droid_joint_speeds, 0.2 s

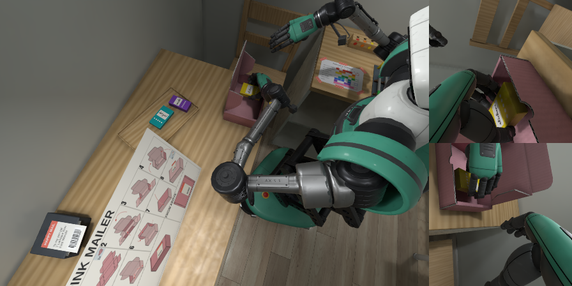R joints 24 56 -6 133 67 -75 -32, 460 -207 969, 42 -15 -89, 39 92 3, 96, tips 15 -13 123, 21 105 124, 4 107 125, -13 107 121, -28 104 103. L joints 67 40 -82 126 21 -61 15, 453 -14 858, 52 13 -84, -37 93 -8, 50, tips 15 -16 124, 21 -81 125, 4 -81 125, -13 -75 122, -28 -77 110. Torso joints 225. Base. Camera 238 504 1570, 23 -29 -93, -75 -66 2

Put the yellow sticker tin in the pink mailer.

[0.01, 0.00, -0.01, 0.00, 0.00, 0.00, 0.00, 0.00, 0.000, 0.000, 0.000, 0.000, 0.000, 0.000, 0.000, 0.000, 0.000, 0.000, 0.000, 0.000, 0.000, 0.000, 0.000, -0.20, -0.01, -0.09, -0.18, -0.26, 0.21, 0.03, 0.63, 0.000, 0.000, 0.000, 0.000, 0.000, 0.000, 0.000, 0.000, 0.000, 0.000, 0.000, 0.000, 0.000, 0.000, 0.000, 0.000, 0.000, 0.000, 0.00]
